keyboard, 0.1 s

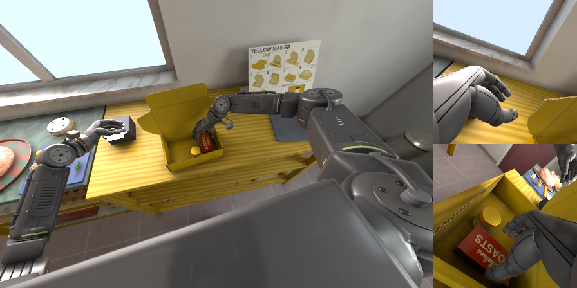R -53 563 382, 0 100 1, -95 0 -31, 64, tips 13 1 104, 18 77 106, 3 77 105, -11 78 102, -23 79 90. L -372 444 353, 75 47 46, 52 0 -85, 22, tips 13 -22 105, 18 -57 105, 3 -57 105, -11 -57 102, -23 -59 92. Base. Head -17 58. Camera 632, 0 85 53, 100 0 0

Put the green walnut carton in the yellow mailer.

R> d1 r4
